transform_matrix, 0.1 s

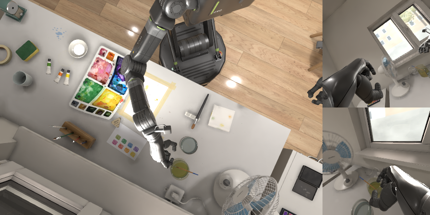R 594 -394 212, 41 58 -71, 85 -53 6, 14, tips 17 26 106, 17 67 108, 6 44 74, -10 40 66, -22 39 59. L 551 156 321, 49 -60 -63, -47 43 -77, 15, tips 17 -26 106, 17 -68 108, 6 -44 75, -10 -40 66, -22 -39 59. Camera 463 -409 1149, -8 3 -100, 31 95 0
right matrix: 0.338 0.848 0.409 0.594 0.624 -0.527 0.577 -0.394 0.704 0.061 -0.707 0.212; gripper: 0.014; thumb: 0.017 0.026 0.106; index: 0.017 0.067 0.108; middle: 0.006 0.044 0.074; ring: -0.010 0.040 0.066; little: -0.022 0.039 0.059
left matrix: -0.733 -0.468 0.493 0.551 -0.676 0.426 -0.602 0.156 0.072 -0.775 -0.628 0.321; gripper: 0.015; thumb: 0.017 -0.026 0.106; index: 0.017 -0.068 0.108; middle: 0.006 -0.044 0.075; ring: -0.010 -0.040 0.066; little: -0.022 -0.039 0.059

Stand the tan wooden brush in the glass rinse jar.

done
